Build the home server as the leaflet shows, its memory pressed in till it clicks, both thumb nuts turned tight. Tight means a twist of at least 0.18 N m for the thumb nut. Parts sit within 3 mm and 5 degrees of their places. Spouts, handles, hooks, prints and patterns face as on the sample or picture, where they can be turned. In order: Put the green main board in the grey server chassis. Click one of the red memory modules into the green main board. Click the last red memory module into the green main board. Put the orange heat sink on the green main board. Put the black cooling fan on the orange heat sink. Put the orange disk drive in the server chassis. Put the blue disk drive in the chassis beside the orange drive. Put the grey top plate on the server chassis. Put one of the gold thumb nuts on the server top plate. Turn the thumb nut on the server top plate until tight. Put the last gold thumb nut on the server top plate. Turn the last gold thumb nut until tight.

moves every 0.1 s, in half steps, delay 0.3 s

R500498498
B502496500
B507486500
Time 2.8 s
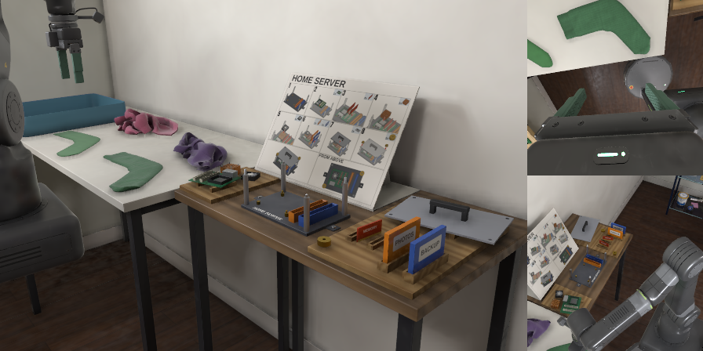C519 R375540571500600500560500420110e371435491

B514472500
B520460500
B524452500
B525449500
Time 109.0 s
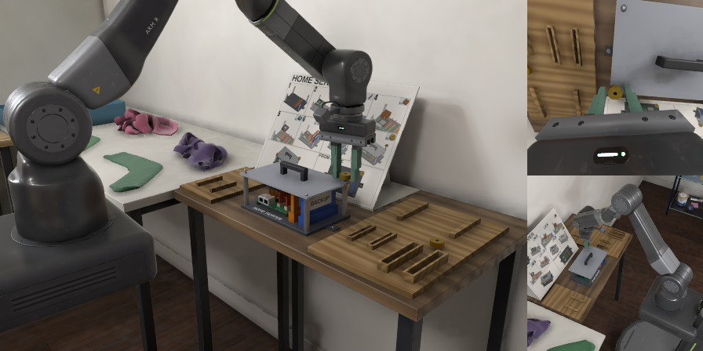C519 R543587500501600500412500548033e480463480

R498500500500390500500
R498500500500390500500
R498498500500390498500
R498498500500390498500
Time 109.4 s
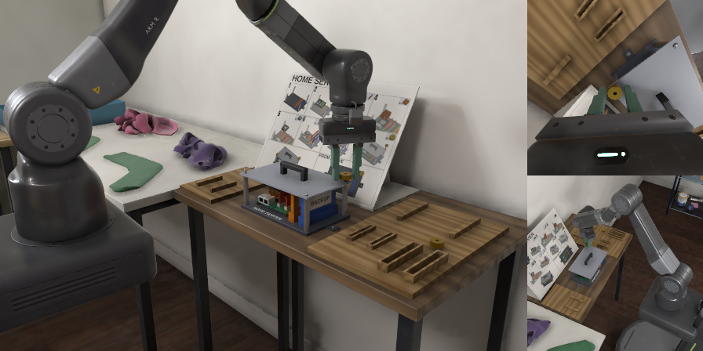C519 R543587499500600501405500468033e480463480

R498498500498388500500
R500500500498388500500
R498500500500390500500
R498498498500390500500
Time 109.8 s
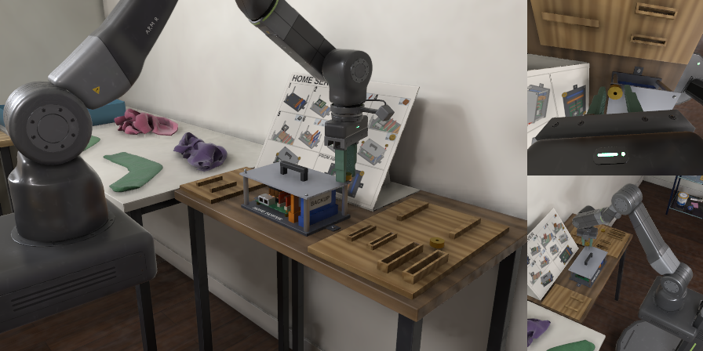C519 R543587500501600501460501408033e480463480

R498498498500390500500
R498498500500390498500
R498498500500388498500
R498498500498388500500
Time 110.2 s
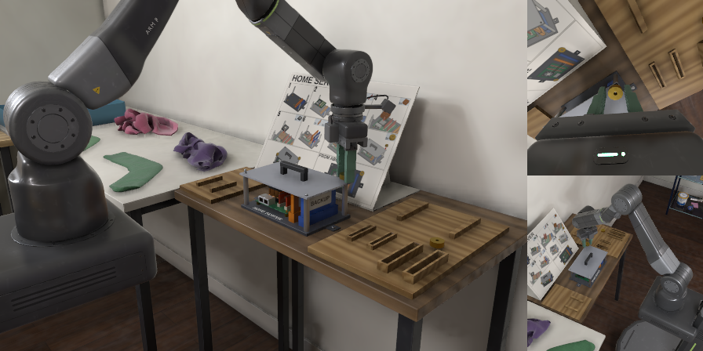C519 R543587499500600500541500409033e480463480

R498498498498390500500
R498498500500390500500
R498498500500390500500
R500500500500390498500
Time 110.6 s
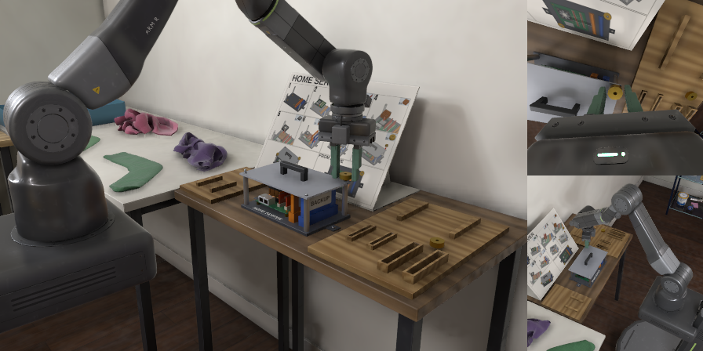C519 R543587500500600500595500470033e480463480

R500500500500388498500
R498498498500388500500
R498498498500390500500
R498498500500390500500
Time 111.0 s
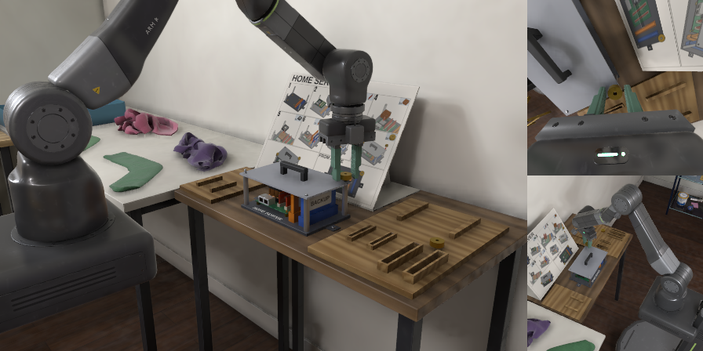C519 R543587500501600500586499550033e480463480

R498498500500392498496
R498498500500398498500
R498498500500424500500
R498498500500464500500
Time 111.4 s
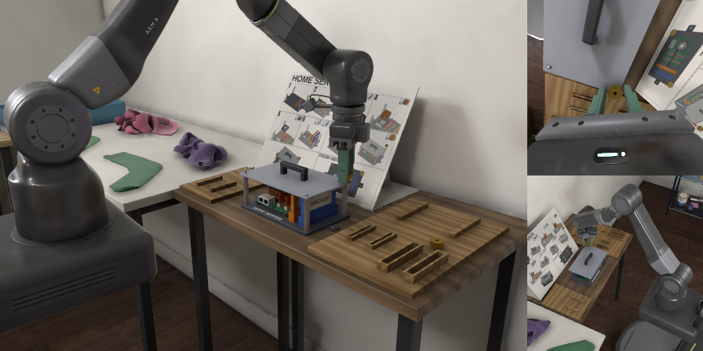C519 R543587500500600500521500598033e480463480

R498500498500490500500
hold
R498498500500500500494
hold
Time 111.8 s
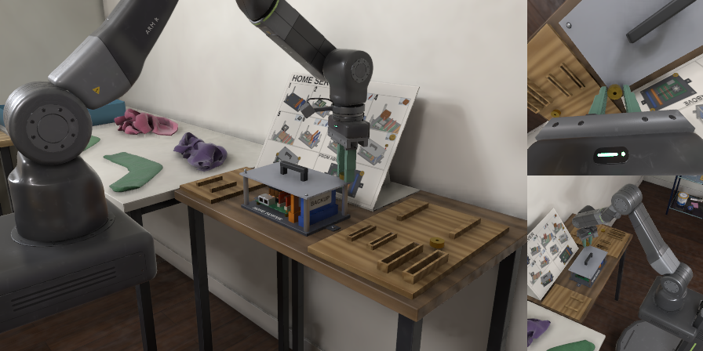C519 R543587500500600501476500597029e480463480

R498498500500502500494
hold
R498498500500522500500
R498498500500560500500
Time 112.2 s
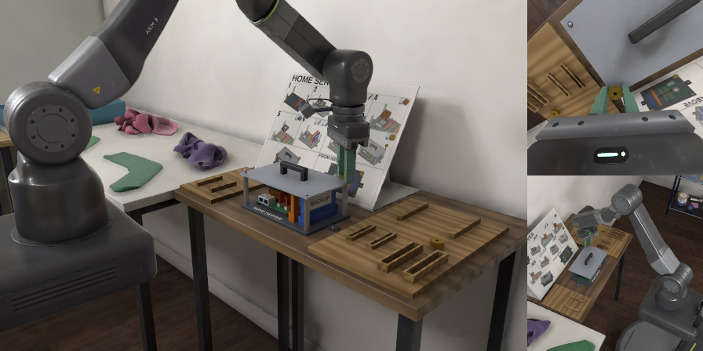C519 R543587499500600500476500597025e480463480

R498498500500592500500
R498498500500606500500
R498498500500608500500
R498498500500610500500
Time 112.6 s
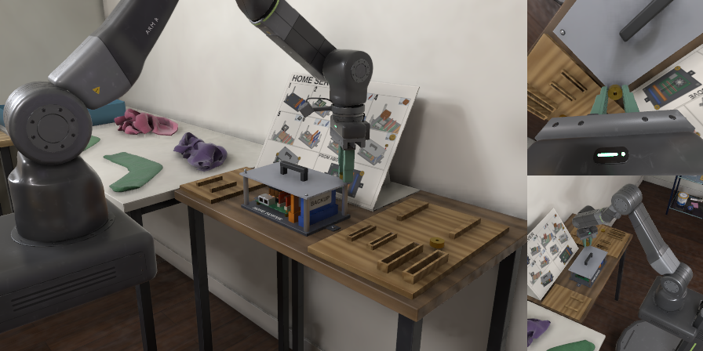C519 R543587499500600500506500600025e480463480

R498498500500612500500
R498498500500612500500
R498498500502610500500
R498498500502610500500
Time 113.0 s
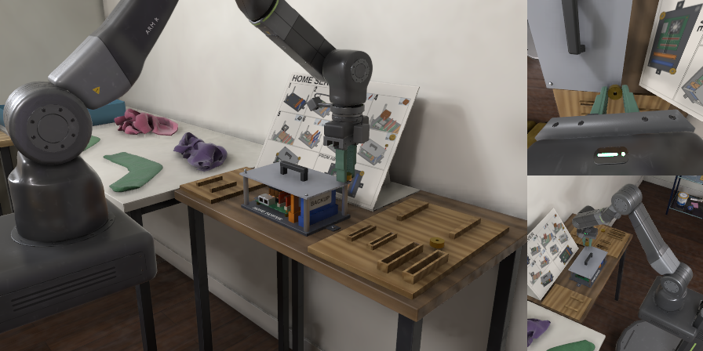C519 R543587499500600500578500563025e480463480

R498498500502610500500
R498498500502610500500
R498498500502612500500
R498498500502612500500
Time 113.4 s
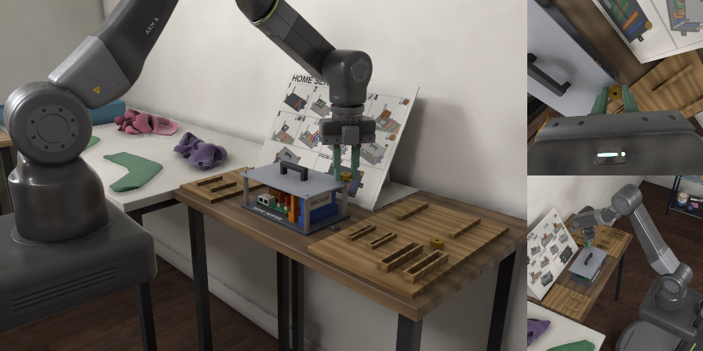C519 R543587499500600500599500485025e480463480

R498498500502610500500
R498496500502610500500
R498496500502612500500
R498496500502612500500
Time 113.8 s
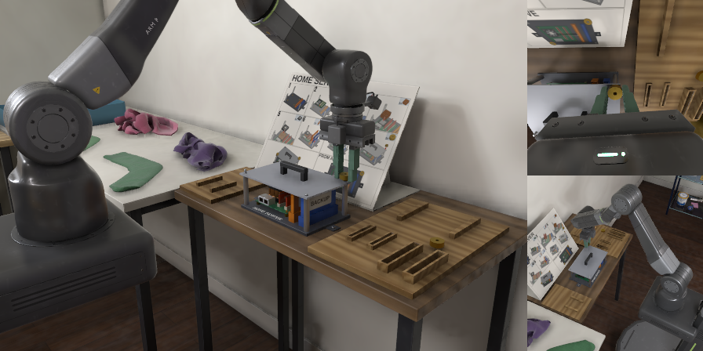C519 R543587499500600500555500416025e480463480

R498496500502610500500
R498496500502610500500
R498496500502610498500
R498496500502612498500
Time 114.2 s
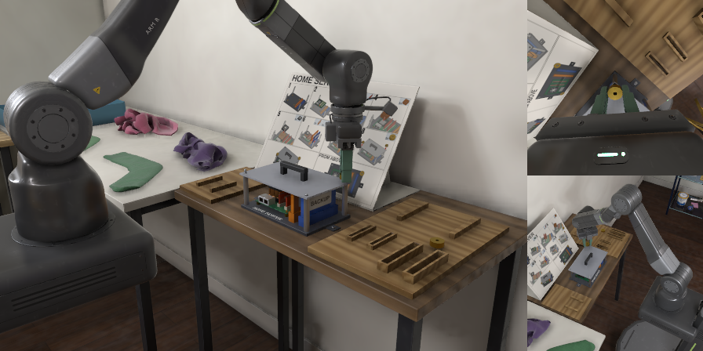C519 R543587499500600500474500403025e480463480

R498496500502612500500
R498496500502610498500
R498496500502610498500
R498496500502610500500
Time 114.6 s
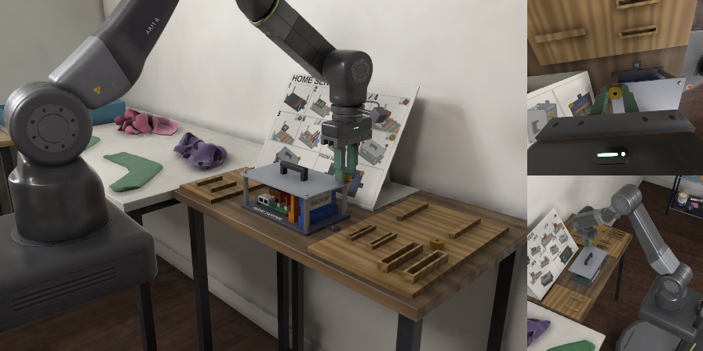C519 R543587499500600500411500454025e480463480

R498496500500608500500
R498496500500604498500
R498496500502578498500
R498496500500536500500
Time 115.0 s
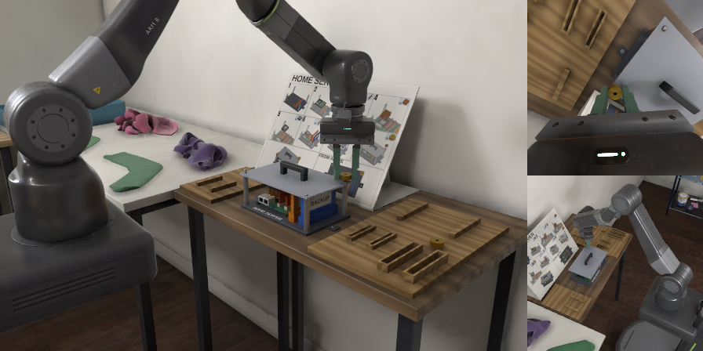C519 R543587499500600500406500535025e480463480

hold
hold
R498496500500500500500
hold
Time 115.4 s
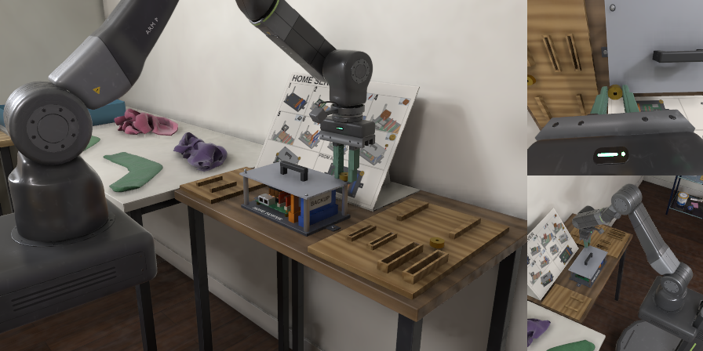C519 R543587499500600500431500572025e480463480

R498496500500500500510
R498496500500500500508
hold
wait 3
R498500500500478500500
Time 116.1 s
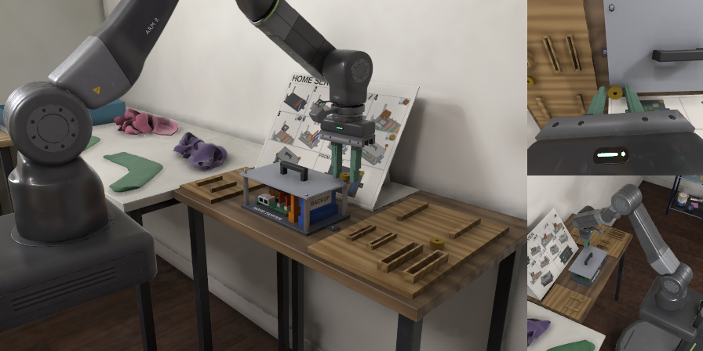C519 R543587500500600500431500572034e480463480

R498500498500440500500
R498498498500410498500
R498498500500394498500
R498498500500390500500
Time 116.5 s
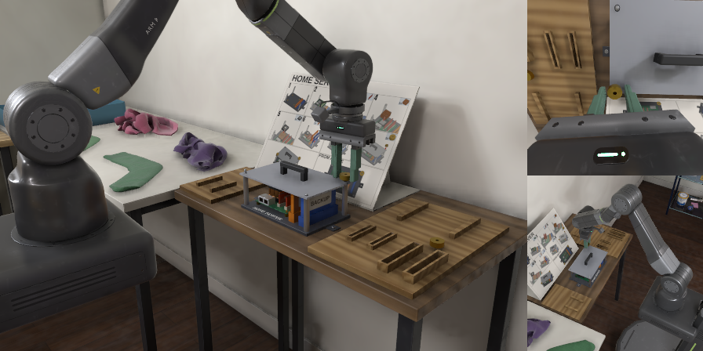C519 R543587500500600500417500556033e480463480

R498498500500390500500
R500498498500390500500
R498498500500390500500
R498500500498388500500
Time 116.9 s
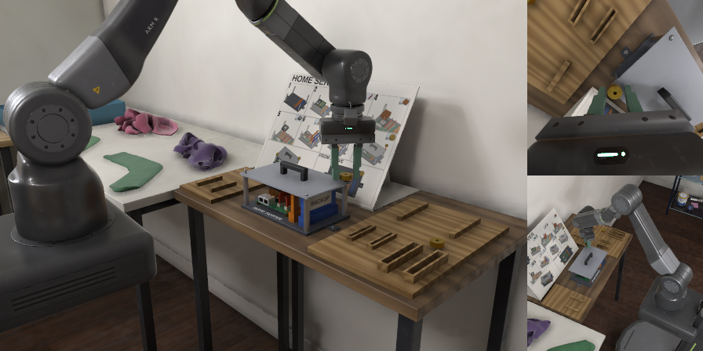C519 R543587500500600501402501479033e480463480

R498498500498388498500
R498498500500390500500
R498498498500390500500
R498500498500390500500
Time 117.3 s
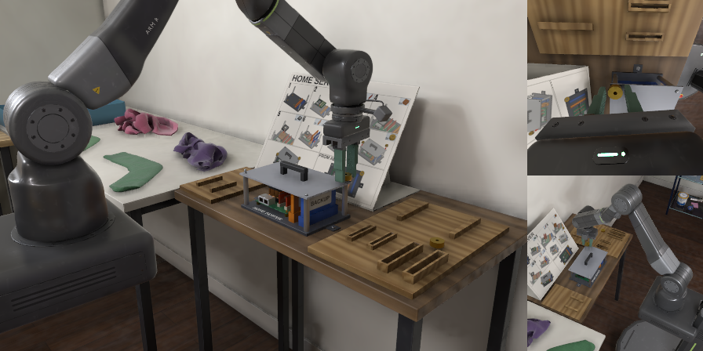C519 R543587500501600500450500413033e480463480

R498498500500390500500
R498498500500388500500
R498498500500388498500
R498498500500390498500
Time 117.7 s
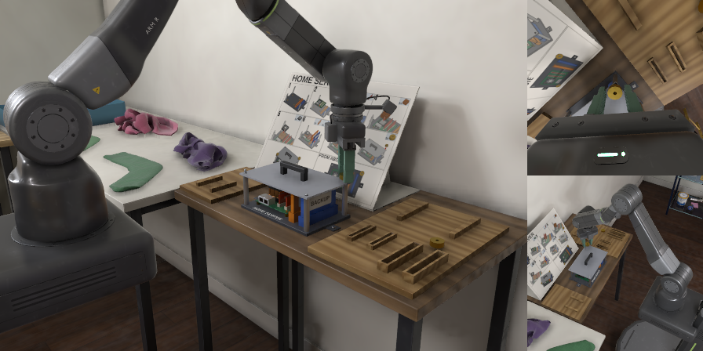C519 R543587499500600501531500405033e480463480

R498498500498390500500
R500498498498390500500
R500500500500388500500
R498498500500388498500
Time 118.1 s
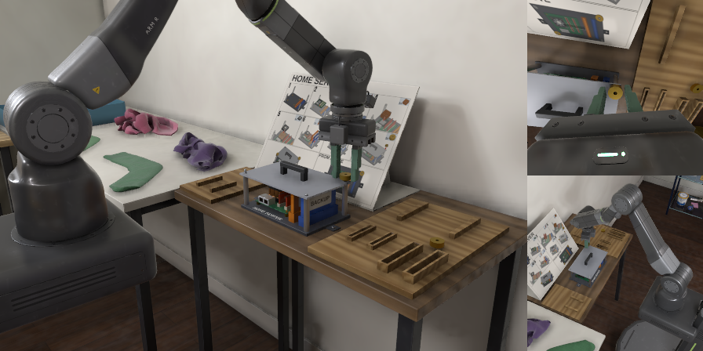C519 R543587500500600500591500459033e480463480

R498498500500390498500
R498498500500390500500
R498500498500390500500
R498498498500390498500
